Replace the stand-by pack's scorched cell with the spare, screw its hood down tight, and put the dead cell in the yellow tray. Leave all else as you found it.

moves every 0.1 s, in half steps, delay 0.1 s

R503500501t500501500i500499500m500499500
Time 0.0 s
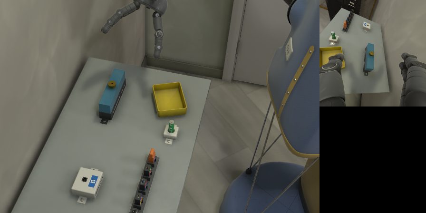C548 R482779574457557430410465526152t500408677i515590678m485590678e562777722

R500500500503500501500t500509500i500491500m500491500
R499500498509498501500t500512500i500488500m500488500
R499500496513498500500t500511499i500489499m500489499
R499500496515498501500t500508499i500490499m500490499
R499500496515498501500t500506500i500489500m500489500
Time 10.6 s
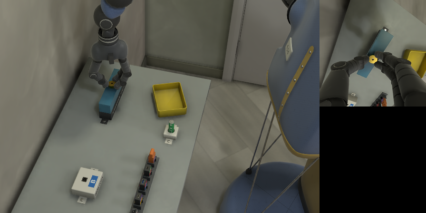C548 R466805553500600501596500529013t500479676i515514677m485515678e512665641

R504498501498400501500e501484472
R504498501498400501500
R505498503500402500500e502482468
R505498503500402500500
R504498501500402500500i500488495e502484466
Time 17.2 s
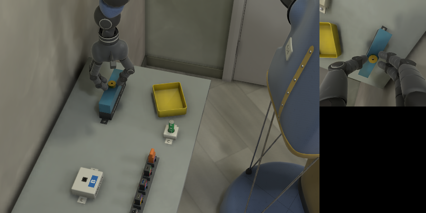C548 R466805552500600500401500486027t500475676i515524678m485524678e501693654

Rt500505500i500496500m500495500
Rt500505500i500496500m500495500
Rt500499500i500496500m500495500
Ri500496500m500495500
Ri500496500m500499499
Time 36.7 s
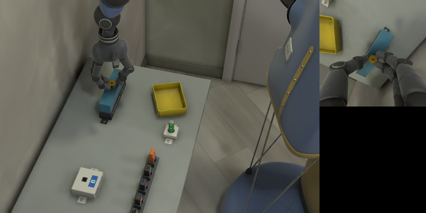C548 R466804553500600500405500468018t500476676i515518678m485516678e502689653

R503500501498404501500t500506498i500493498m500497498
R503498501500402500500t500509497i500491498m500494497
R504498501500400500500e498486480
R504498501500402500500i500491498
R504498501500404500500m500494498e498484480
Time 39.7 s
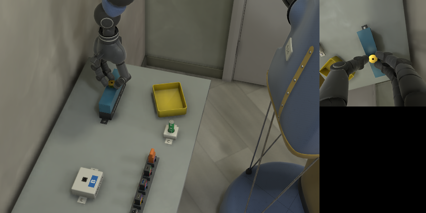C548 R466804553500600500415500552014t500479676i515516678m485515677e517655633

R503494501499426503500
R501498502500466500500
R501500502
Rt500506498m500497499
Rt500505499i500493498m500498500
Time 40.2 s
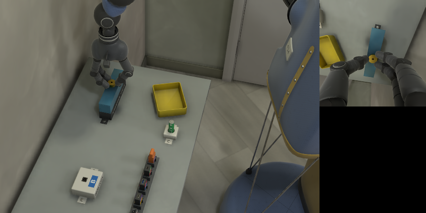C548 R466803553500600500401500511014t500479676i515516678m485514677e519651629

R503496501i500493497
R503492501t500505498e486516502
R503490501e484522509
R501490504e482522510
R501490504e482522508
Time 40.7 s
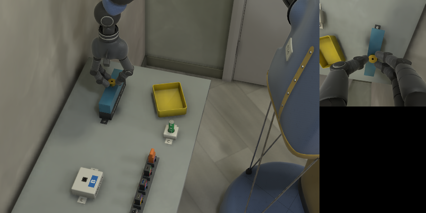C548 R466802553500600500401500512015t500478676i515515678m485515678e519652631

R503490501e482522508
R503494501e484520503
Re485512494
R503498501
R503498501
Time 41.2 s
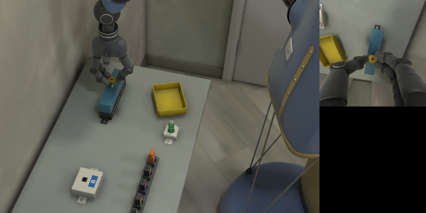C548 R466800553500600500401500512015t500478676i515515678m485515678e518655635

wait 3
R501500504
hold
hold
R502498499498502501500
R499486492498512501500
R498476480500524500500
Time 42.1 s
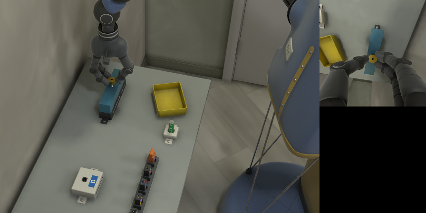C548 R466800553500600500401500512015t500478676i515515678m485515678e518655635

R491480454500544500500
R484492432500560500500
R480498418500570500500t500508497
R479500416500572500500t500509497i500492497m500497499e454534424
R481500416500572500500m500496499e456536422
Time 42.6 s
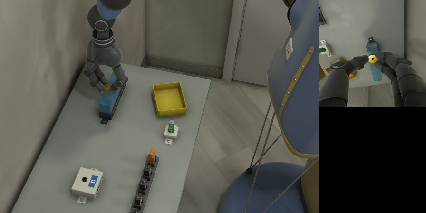C548 R463797541500600500412500547015t500478676i515515678m485515678e513658627

R482502418500572500500e455540426
R482514420498574501500
R485532429499574503500
R490558451501572502500
R495574472500570500500
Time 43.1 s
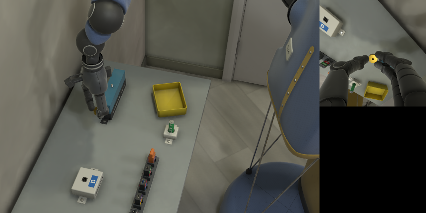C548 R458799518500600500461500592014t500478676i515515678m485515678e502667610

R499574490498564501500
R502566499499554503500e465564490
R503550503499532503500
R503534501
R503518501t500507498i500493498m500497499
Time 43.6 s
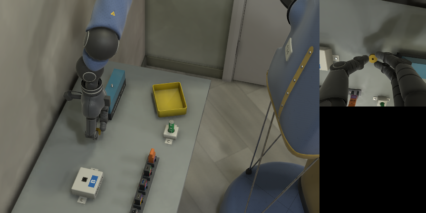C548 R456818513500600500518500598014t500478676i515515678m485514678e493683607

Rt500505498i500494498m500499499
hold
hold
hold
hold
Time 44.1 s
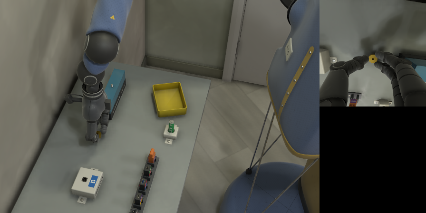C548 R456820513500600500518500598015t500478676i515516678m485515678e492684607

R501502502
R501506504
R503510503
R503510501
R503508501
R503508501
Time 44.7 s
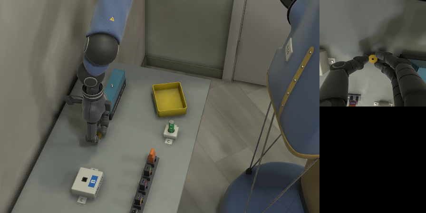C548 R456822513500600500518500598015t500478676i515516678m485515678e492686607

R503498501
Rt500506498i500492497m500497499
hold
Rm500497500
hold
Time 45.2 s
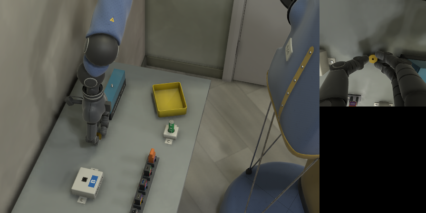C548 R456823512500600500518500598015t500478676i515515678m485515678e492686607

hold
R501500504t500505499i500494498m500498499
R501502504t500502499i500498499m500499499
R503500503t500499500i500501500m500501500
R503496501t500498500i500502500m500503500
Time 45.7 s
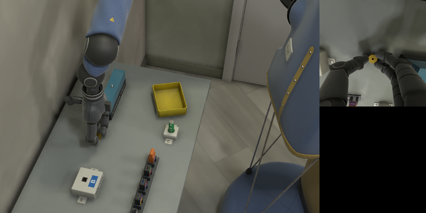C548 R456823513500600500518500598015t500478676i515516678m485515678e492686607

R503486501t500497500i500503500m500504500
R501474502t500496500i500504500m500505500
R501462502t500488500i500515500m500516500
R503454501497506499500t500482500i500521500m500522500
R503440503490526501500t500487500m500518500
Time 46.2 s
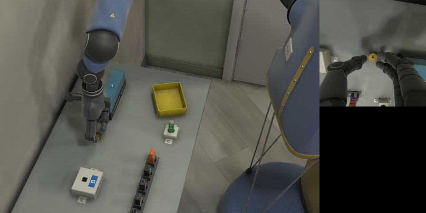C548 R456818513500600500518500598029t500471676i515522678m485522678e493683608

R502430508482548502500
R504422518475560500500e511508593
R509426529474562498500m500501500
R514444548473564494500
R518468568472562492500
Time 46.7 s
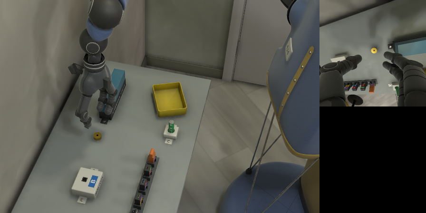C548 R457800515496599485556515582059t500458676i515540678m485540678e498681629

R520490582471560488500
R523498583470558487500e538566641
R522502581470556485500e545566633
R522500579471556482500
R523502583470556478500
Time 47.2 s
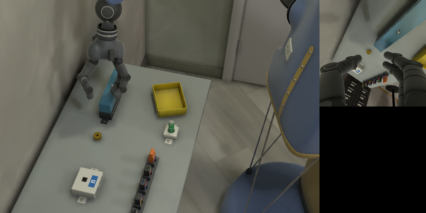C548 R462796534491592463591523534059t500458676i515540678m485540678e508695669

R523506583469554476500
R520524574469552474500
R514548556469548474500e556586583
R508558531479530482500
R504556513491512492500
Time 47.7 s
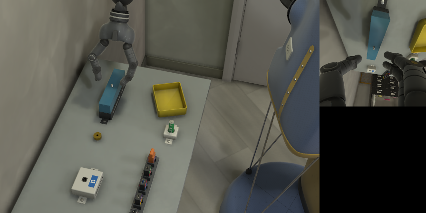C548 R466800553486582444598504482059t500458676i515540678m485540678e527716700

R503548501
R503538501
R503522501
R503508501
hold
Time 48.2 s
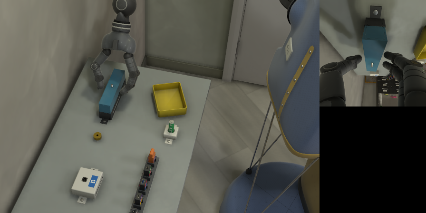C548 R467812554486580442597499476059t500458676i515540678m485540678e528724702

hold
hold
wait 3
R499500498t500504500i500495500m500495500
R499502496
R499502498t500504500i500495500m500495500
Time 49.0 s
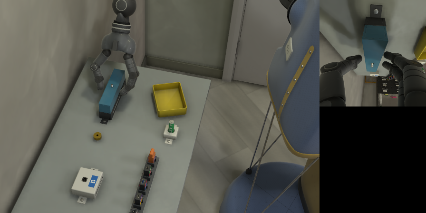C548 R466812553486580442597500476055t500460676i515538678m485538678e527724702

Rt500504500i500495500m500495500
Rt500504500i500495500m500495500
Rt500504500i500495500m500495500
Rt500504500i500495500m500495500
Rt500504500i500495500m500495500
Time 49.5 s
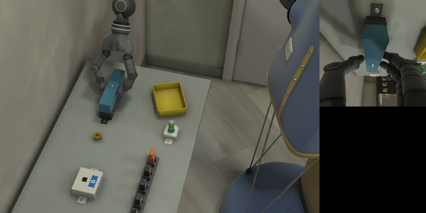C548 R466812553486580442597500476042t500466676i515530678m485530678e527724702

Rt500504500i500495500m500495500
Rt500504500i500495500m500495500
Rt500500501i500499500m500499500
Rt500503499i500497499m500497499
Rt500506498i500495498m500495498
Rt500507498i500494498m500494498
R501498502t500508498i500493498m500493498
R501488502
R503474501t500507498
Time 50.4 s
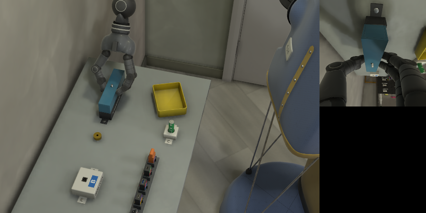C548 R466812553486580442597500476034t500470676i515526678m485526678e527724702

R503462501
R503454501e498476494
R506440494
R515432480
R532450456
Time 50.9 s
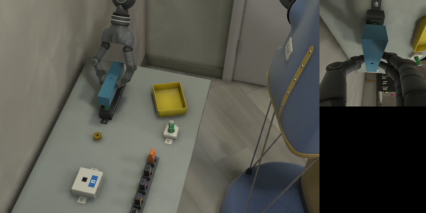C548 R466804553486580442597500476034t500470676i515526678m485526678e528719702

R545478433e458476455
R552494422
R554500421
R553506424
R549518430e446498438
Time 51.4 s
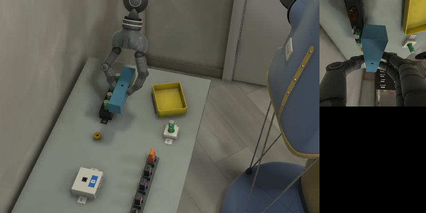C548 R478795536486580442597500476034t500470676i515526678m485526678e519712691

R539544445e452514448
R525570467e459538463
R513582487e469556481
R506576500e478556490
R503558503e485542492
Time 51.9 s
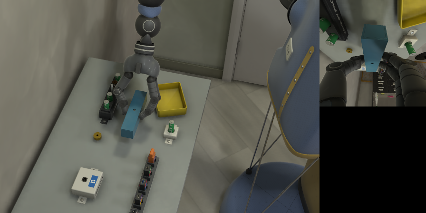C548 R486809523486580442597500476034t500470676i515526678m485526678e509717680

R503542503
R503528501
R501520502
R501510502
hold
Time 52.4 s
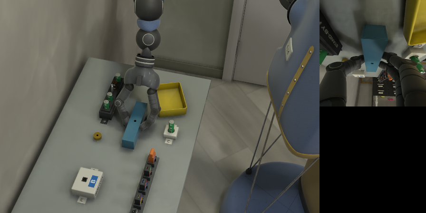C548 R486820523486580442597500476034t500470676i515526678m485526678e507724680

hold
Rt500506499i500495499m500495499
R501502502t500502500i500498500m500498500
R501500502t500499500i500501500m500501500
R501496504t500498500i500502500m500502500
R503486501t500497500i500503500m500503500
R503474501t500496500i500504500m500504500
R503462501t500496500i500506500m500506500
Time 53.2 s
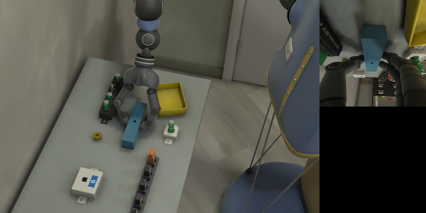C548 R486819523486580442597500476038t500468677i515528678m485528678e507724680

R501452502503500501500t500498500
R501434502512500498500e492438469
R499418504522500495500e489404447
R485420526529500493500e496398449
R471436554533500491500e505412456
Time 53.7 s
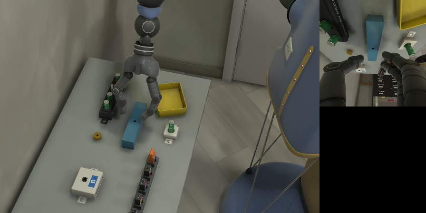C548 R486805524487584448597500476047t500464677i515534678m485534678e507710676

R462462576535500491500e505432465
R455486588537500490500e499448465
R453496593537500490500e493456460
R454498591535500491500e491458454
R458502585534500493500
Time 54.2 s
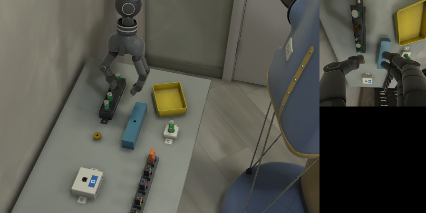C548 R475796543495597475597499476048t500464677i515534678m485534678e510692669

R465508572532500494500
R476518550526500496500
R488526527518500496500
R495520512510500499500
hold
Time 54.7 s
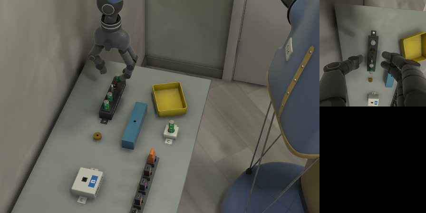C548 R467799559500600498597499477048t500464677i515534678m485534678e508686661

hold
hold
R501514504t500505500i500495500m500494500
R501530504
R501542502t500505500i500495500m500494500e480522483
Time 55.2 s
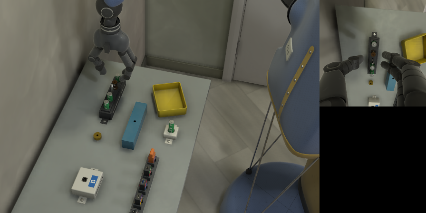C548 R467801559500600500597500476046t500465677i515533678m485533678e507686659

R501546502t500505500i500495500m500494500
R503542501t500505500i500495500m500494500
R503532503t500505500i500495500m500494500
R503518503t500505500i500495500m500494500
Rt500505500i500495500m500494500
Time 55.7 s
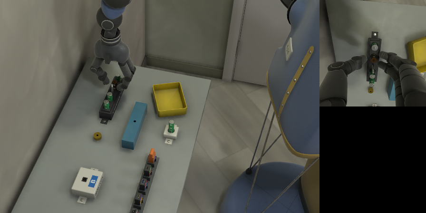C548 R467811559500600500597500477030t500473677i515526678m485524678e504691658

Rt500505500i500495500m500494500
Rt500505500i500495500m500494500
R501498502t500505500i500495500m500494500
Rt500505500i500495500m500494500
Rt500505500i500495500m500494500
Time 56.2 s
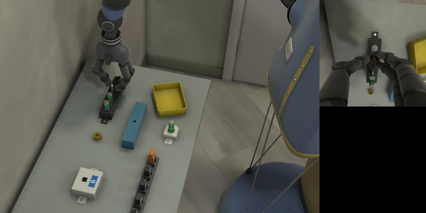C548 R467813560500600500597500477013t500481677i515518678m485515678e504692658

Rt500505500i500494500m500499499
Rt500499500i500494500
Rt500499500i500494500
R503500501t500505499i500498499m500495499
Rt500513495i500493496m500490496
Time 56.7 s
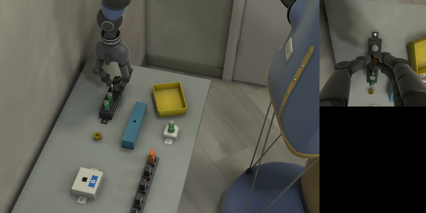C548 R467813560500600500597500476006t500484677i515511679m485514679e504692658

Rt500516493i500490495m500487495
hold
hold
hold
hold
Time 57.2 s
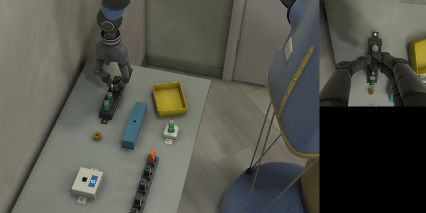C548 R467813560500600500597500476001t500487676i515508677m485512678e504692658

R503484501
R503470501
R503460501t500514494m500487495
R503452501t500516493i500491496m500486495
R501448502t500518492i500489495m500484494e506474485
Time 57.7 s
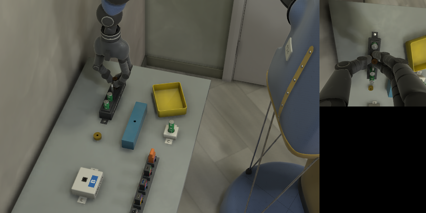C548 R467807560500600500597500477001t500487676i515508677m485513678e505690659

R504442501t500518491m500483493e514452479
R524438496i500489495e524438477
R549444495e523452486
R575464490t500513495i500493497m500487495e515474495
R592486487t500514493i500492496m500486494e505490496
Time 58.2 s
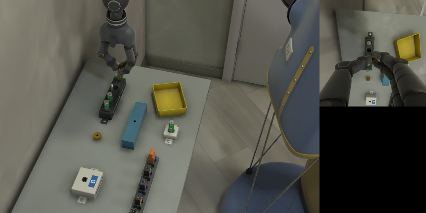C548 R474793558500600500597500476000t500488676i515507677m485513679e512676658

R600498484t500516493i500491496m500485494e500496494
R602500484t500518491i500489495m500483493e497498490
R604500483e496498487
R600504484e493498484
R584522487e483510480
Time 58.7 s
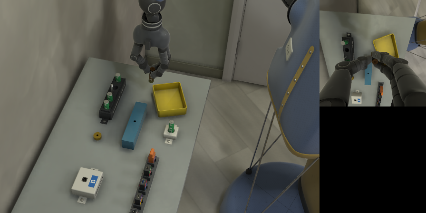C548 R500792554499600500597501476000t500488676i515507677m485513679e515672659

R564540490e474522477
R538546494t500515493i500491496m500485494
R516538499t500517492i500490495m500484493
R507522502t500515493i500491496m500485494
Rt500512495i500494497m500488495
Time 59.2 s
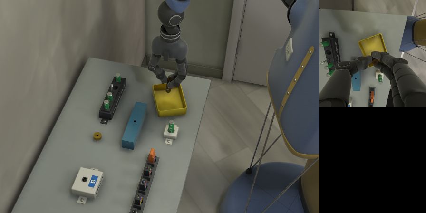C548 R511800552500600500597500476000t500488676i515507677m485513679e511675655

hold
hold
R500512500t500511495i500495498
R501526502t500509496i500496498m500490496
R501536502t500508497i500497499m500491497
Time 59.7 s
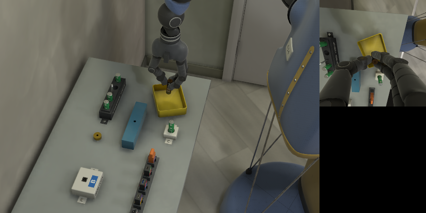C548 R511803552500600500597500476000t500488676i515507677m485513679e510677655

R503538503t500507497i500498499m500492497
R503534501t500506497
R503524501i500498499m500492497e485516486
R503518501t500506498m500493497
R503514503i500499499
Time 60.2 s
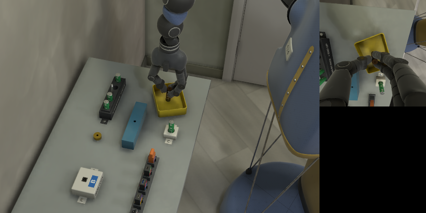C548 R511812552500600500597500476001t500487676i515508677m485513679e506682653

Rt500505498
R501502502i500499500
hold
hold
R503502501m500494498
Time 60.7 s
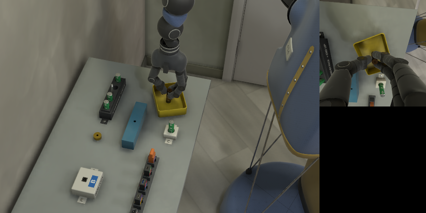C548 R511813552500600500597500476001t500487676i515508677m485514679e505683652

R503506501t500501499i500503500m500498498
Rt500492500i500511501m500506499
R501506502t500487501i500517502m500511500
R501506502t500488501i500517502m500511500
R503506503i500515501m500509500
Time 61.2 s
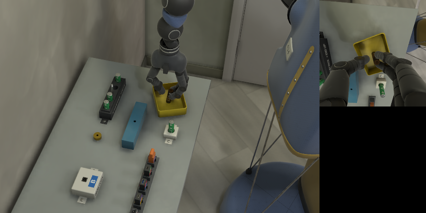C548 R511814552500600500597500476019t500478677i515518677m485521678e505684652

Ri500509501
Ri500502500m500501500
Ri500498500m500499500
Ri500497500m500498500
R503496501t500495500i500503500m500504500
R503482501t500494500
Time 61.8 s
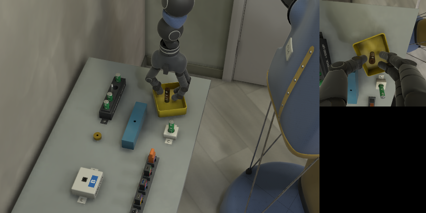C548 R511814552500600500597500476030t500473677i515526678m485526678e505684652

R503464501
R500444500
R502434493e522462497
R502440461
R504456429
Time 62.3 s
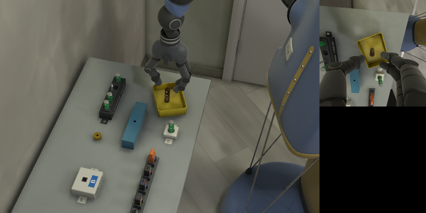C548 R511802550500600500597500476040t500468677i515530678m485530678e509677654

R505478406e468482397
R506494397
R506504403
R505512418
R505522450e475518435
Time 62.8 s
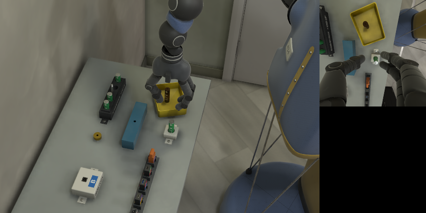C548 R512798525500600501597500476040t500468677i515530678m485530678e504672630

R503530478
R503520497
R503508501
hold
hold
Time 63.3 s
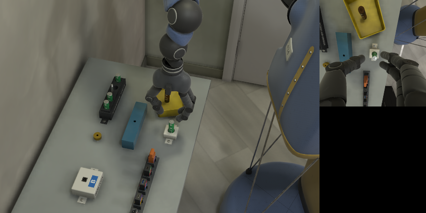C548 R513803520500600500597500476040t500468677i515530678m485530678e500674621

R503508495t500505500i500496500m500496500
R503518489t500506500i500495500
R501532489t500506500i500495500m500496500
R501538496t500506500i500495500m500496500
R502534499t500506500i500495500m500496500
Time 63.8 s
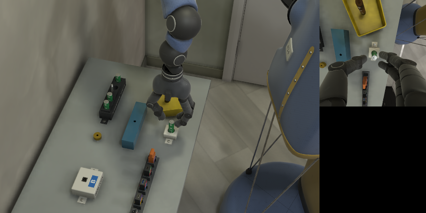C548 R513808518500600500597500477030t500474677i515525678m485526678e498677618

R503526501t500506500i500495500m500496500
Rt500506500i500495500m500496500
Rt500506500i500495500m500496500
Rt500506500i500495500m500496500
R503500501t500506500i500495500m500496500
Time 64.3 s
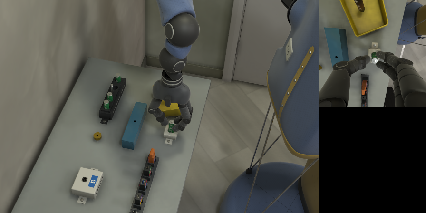C548 R513813518500600500597500476013t500483677i515518678m485520678e495681617

Rt500506500i500495500m500496500
Rt500506500i500494500m500496501
Rt500500499i500494499m500495500
Ri500493499m500500499
Rt500505498i500497499m500498499
